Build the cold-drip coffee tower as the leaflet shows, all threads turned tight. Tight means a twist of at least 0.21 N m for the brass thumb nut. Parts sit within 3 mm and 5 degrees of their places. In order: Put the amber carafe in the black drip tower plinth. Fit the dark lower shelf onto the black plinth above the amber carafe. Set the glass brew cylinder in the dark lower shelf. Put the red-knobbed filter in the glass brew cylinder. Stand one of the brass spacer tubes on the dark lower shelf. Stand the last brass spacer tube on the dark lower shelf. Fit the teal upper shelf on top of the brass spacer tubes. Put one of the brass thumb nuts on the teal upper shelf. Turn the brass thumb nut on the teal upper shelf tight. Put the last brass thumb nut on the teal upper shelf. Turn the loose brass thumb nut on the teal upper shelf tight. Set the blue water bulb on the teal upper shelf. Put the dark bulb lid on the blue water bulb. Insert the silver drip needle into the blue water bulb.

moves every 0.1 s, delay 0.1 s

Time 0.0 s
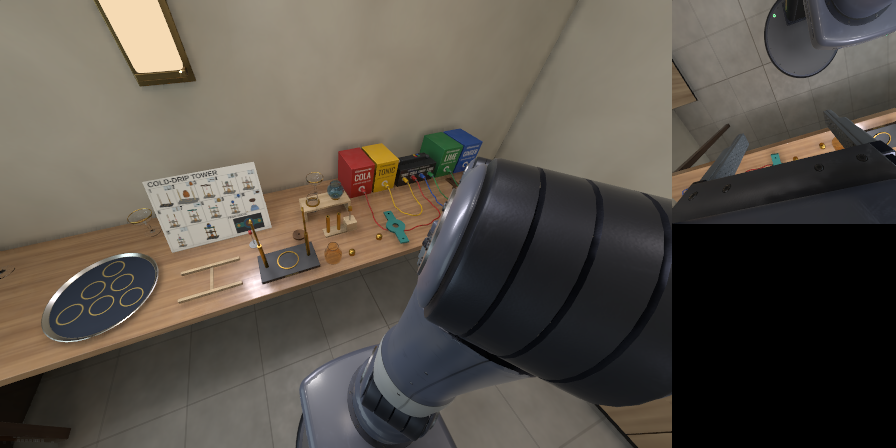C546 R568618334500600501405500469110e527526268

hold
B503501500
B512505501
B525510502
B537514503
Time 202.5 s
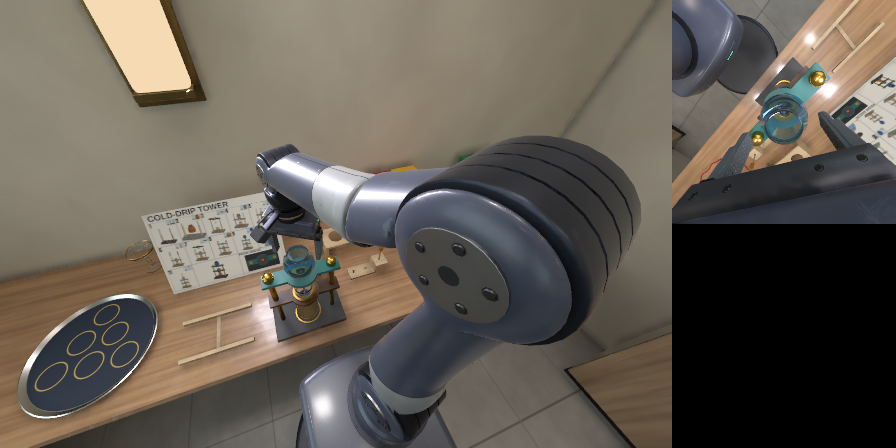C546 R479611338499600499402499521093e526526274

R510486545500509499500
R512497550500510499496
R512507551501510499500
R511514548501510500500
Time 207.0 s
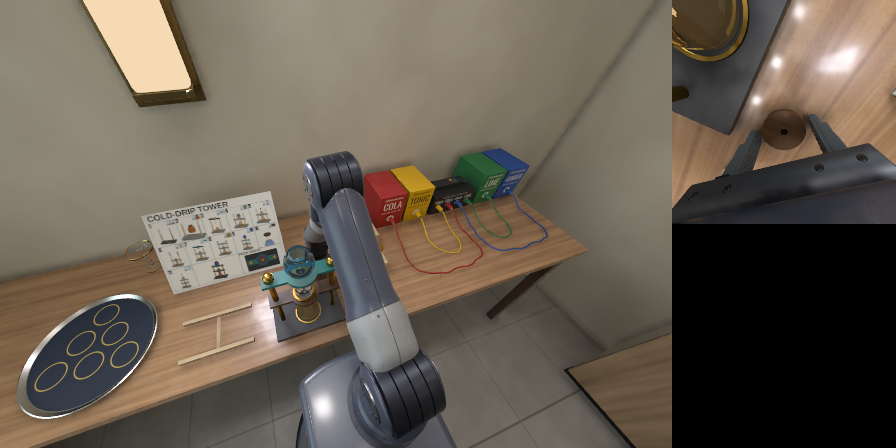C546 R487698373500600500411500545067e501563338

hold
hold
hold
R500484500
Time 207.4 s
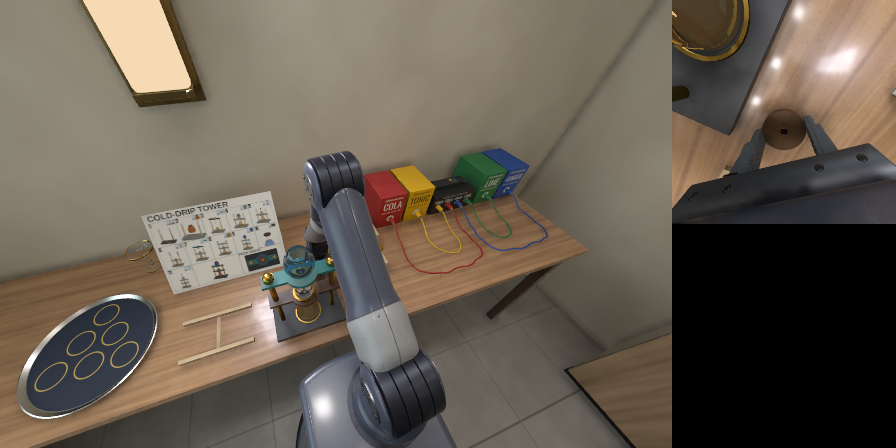C546 R487698373499600500411499545057e501563338

R500467500
R501454499
R501449499
R501446500
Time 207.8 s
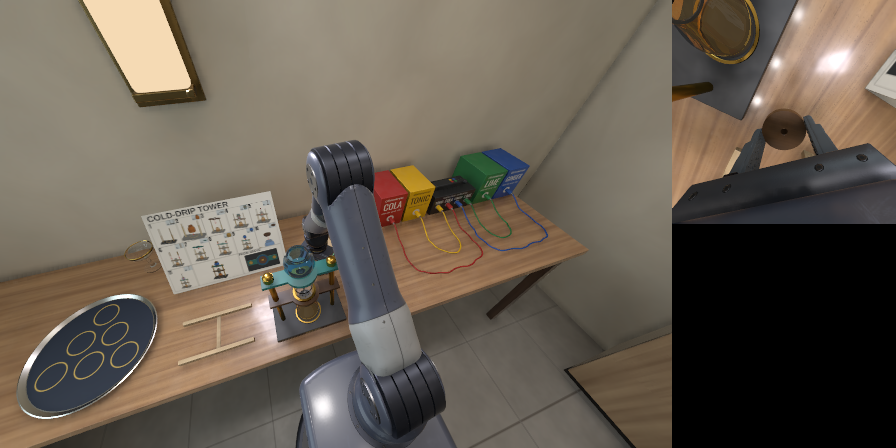C546 R487683373499600500411499545057e503555331

R501446500
R501446500
R500446500
R500445500500501499500
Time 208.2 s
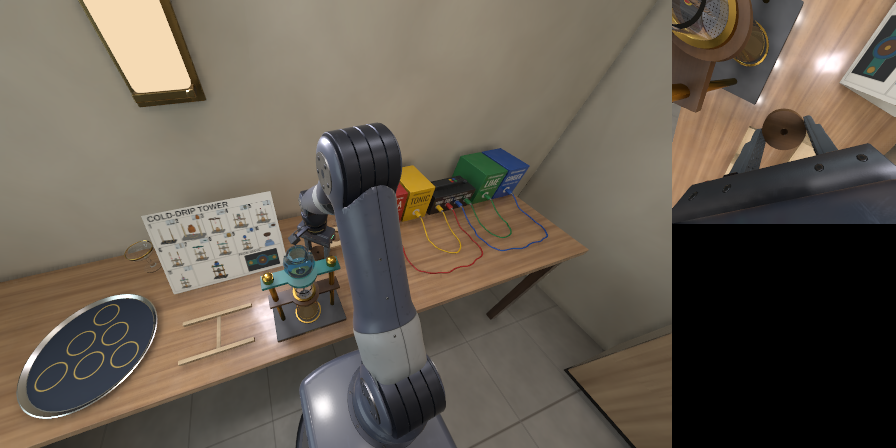C546 R487659373499600500411499545057e509542318

R500446500
R501446500500500500500
R501446500
R500445500
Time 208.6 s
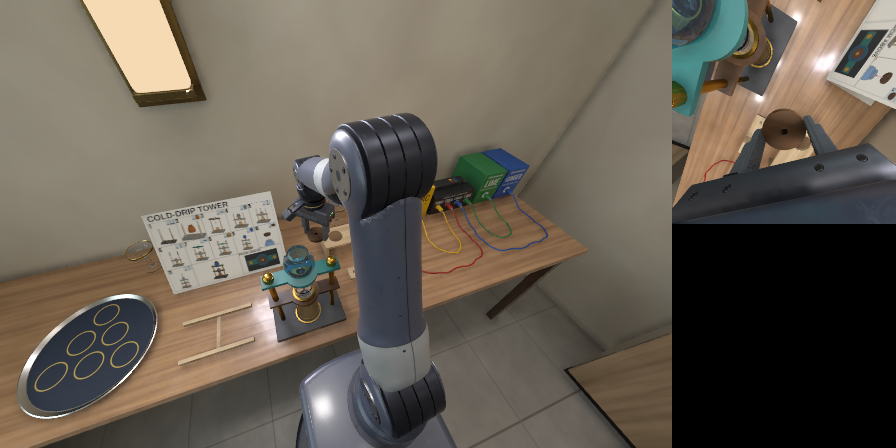C546 R487635373500600500411499545057e514535306

R500446500
R499447498500498500500
R498449494500495500500
R496458486500489500500
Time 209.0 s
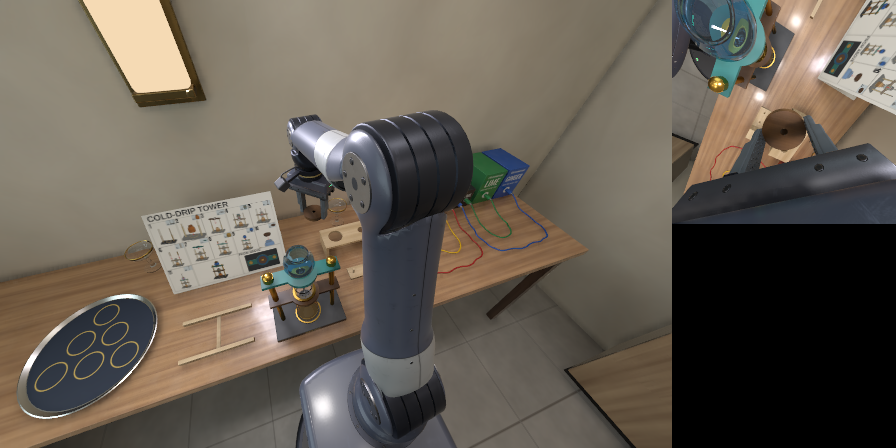C546 R486611372499600500410499543057e517531297

R494471479499484500500
R492485475499482500500
R492495474500481500500
R492500475500481500500
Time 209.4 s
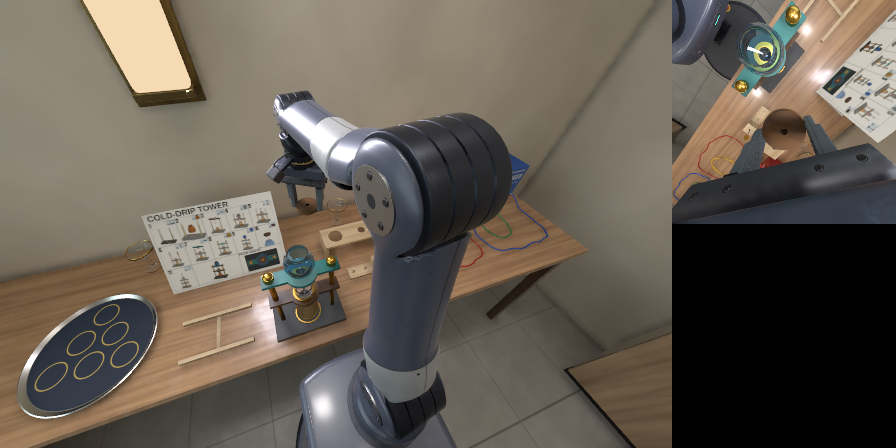C546 R483601363500600500402500521057e519529289

R492500475499481500500
R492500475499481500500
R492500475500482501500
R493501476500483501500
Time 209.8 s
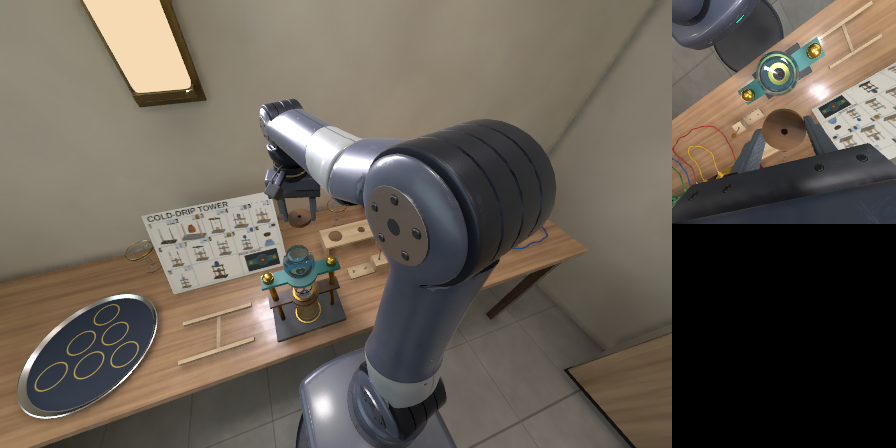C546 R479601352500600500400500492057e522527282

R494502478499483500500
R495506484499487500500
R497508490500493500500
R499505496500497500500
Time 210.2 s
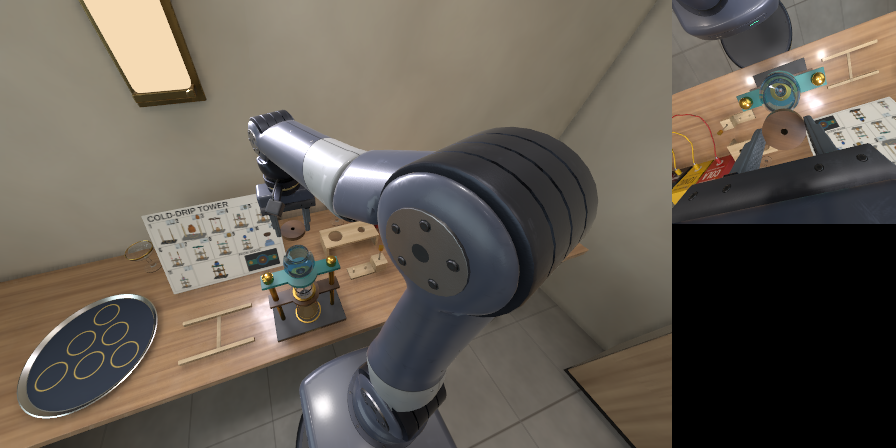C546 R476603344500600499404499471057e524526277

R500501499
R501500500
hold
hold
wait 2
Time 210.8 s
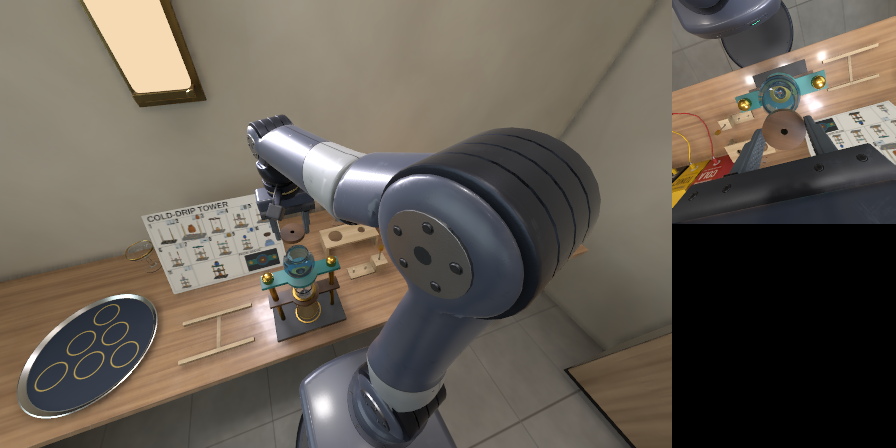C546 R476604344500600500405500469057e524526277

hold
R502502496
R503505492
R504506490
R504505489
R505505489
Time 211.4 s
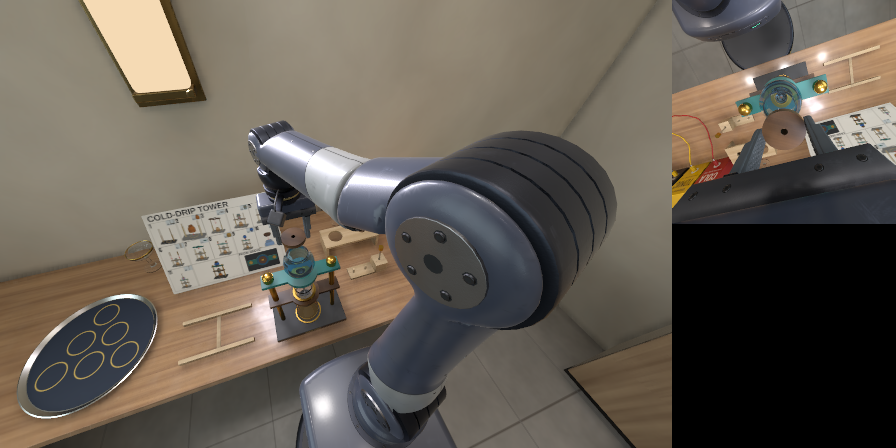C546 R477606341500600500405500469057e525526275

R504505491
R503505493
R502505495
R502506498
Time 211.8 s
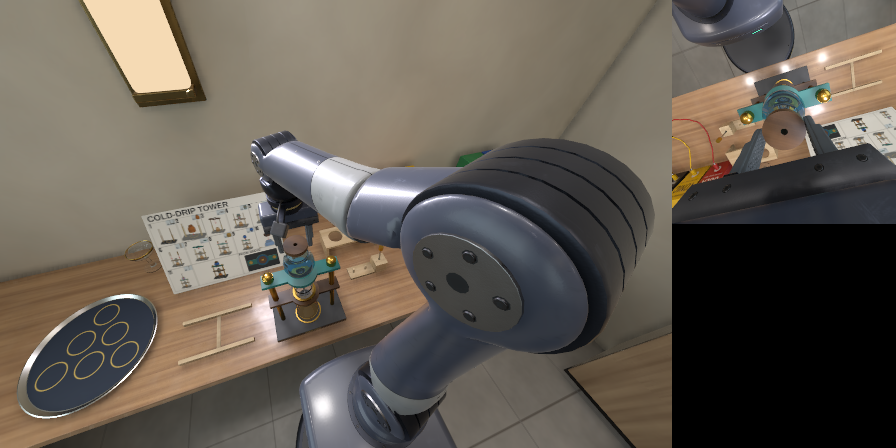C546 R478608337500600500405500469057e527526272

R501506499
R501506500
R501505500
R501505500
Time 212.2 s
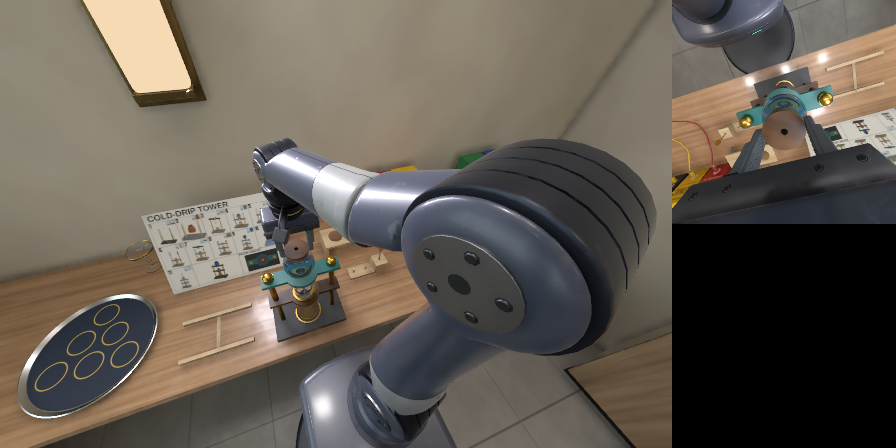C546 R478611336500600500405500469057e527526272

R500505500
hold
hold
hold
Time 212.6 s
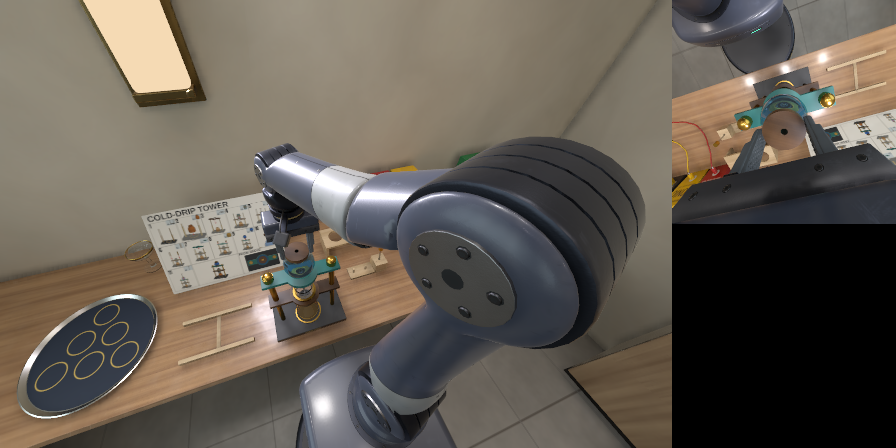C546 R478613336500600499405500469057e526526273

R501499500500500500515
hold
R501500500
hold
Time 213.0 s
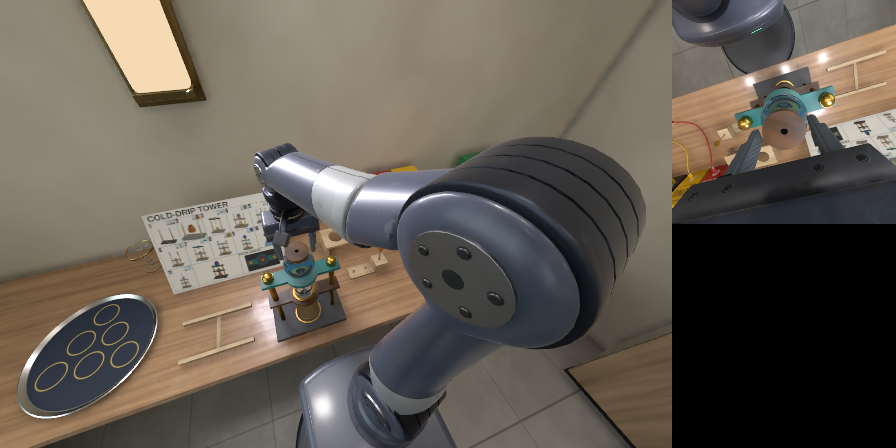C546 R478613336500600499405500469071e526526273

hold
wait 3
R503485502
R507473505500500500488
R520477515
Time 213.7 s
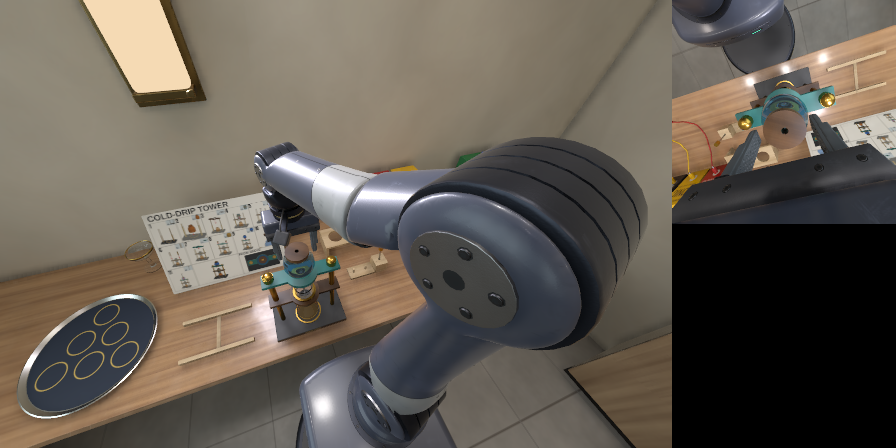C546 R479610337500600499405500469072e527526272

R533488525500500500479
R540499530
R542507531500500500491
R541516530
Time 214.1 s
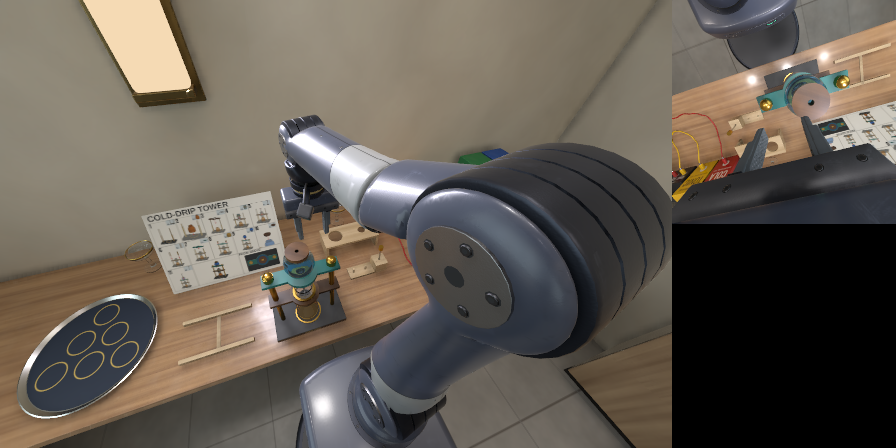C546 R491604346499600500405499469050e527526272

R539522529
R536528527
R533533524
R530537522
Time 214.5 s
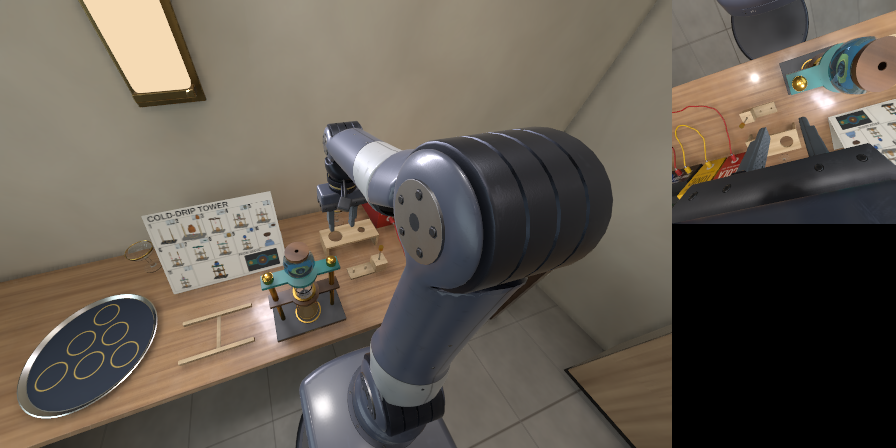C546 R508613358499600499405499470044e526527281

R530539522501500500497
R529539521
R529539521
R528538521500500499500
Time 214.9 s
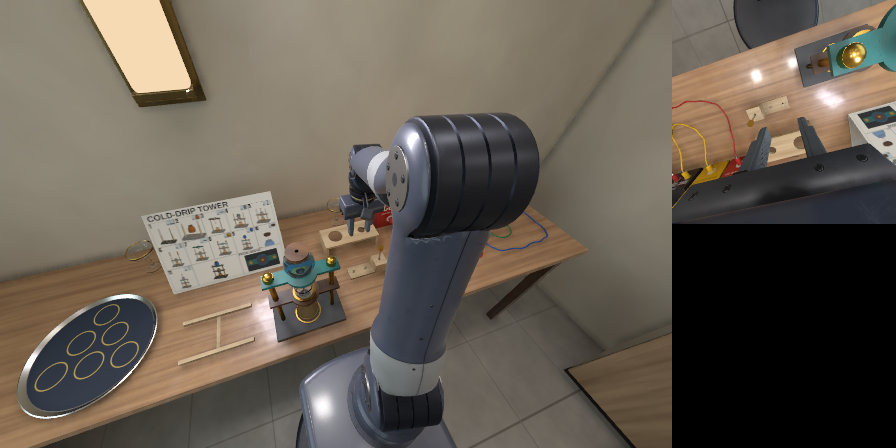C546 R521629368499600500405499470041e527529294

R528538521
R529539521
R528538521
R526537520
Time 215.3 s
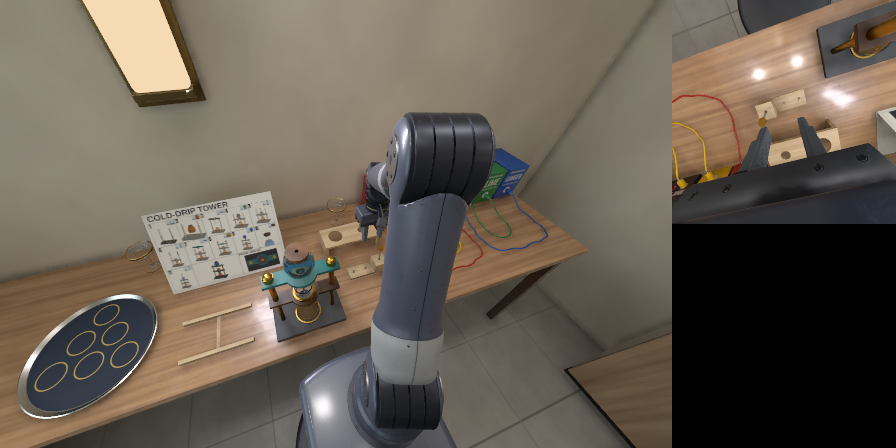C546 R533646377500600499405500470041e530536311

R524534518
R516527511
R508518505
R503509501
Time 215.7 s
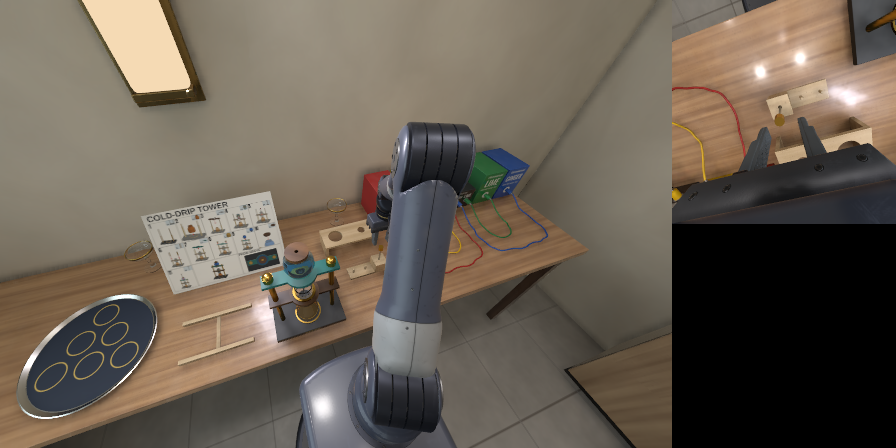C546 R543661384500600499405500470041e535544324

hold
R500500499
hold
hold
hold
